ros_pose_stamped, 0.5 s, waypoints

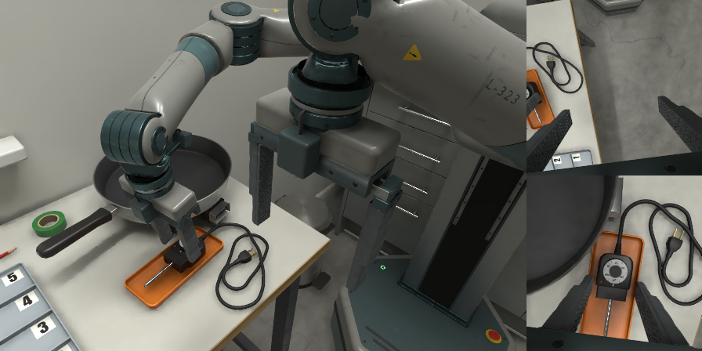R 682 -378 53, -18 -2 -98, -13 99 0, 62. L 673 -116 255, 0 0 -100, 0 100 0, 128. Camera 923 33 562, -60 -53 -60, -68 73 4
right_pose: {position: {x: 0.6824, y: -0.3780, z: 0.0528}, orientation: {x: 0.065, y: -0.994, z: 0.005, w: 0.089}}
right_gripper: {position: 0.0622}
left_pose: {position: {x: 0.6726, y: -0.1164, z: 0.2550}, orientation: {x: 0.001, y: -1.000, z: -0.001, w: 0.001}}
left_gripper: {position: 0.1280}

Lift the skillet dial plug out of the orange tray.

right_pose: {position: {x: 0.6821, y: -0.3786, z: 0.0308}, orientation: {x: 0.063, y: -0.994, z: 0.004, w: 0.088}}
left_pose: {position: {x: 0.6723, y: -0.1163, z: 0.2551}, orientation: {x: 0.001, y: -1.000, z: -0.001, w: 0.001}}
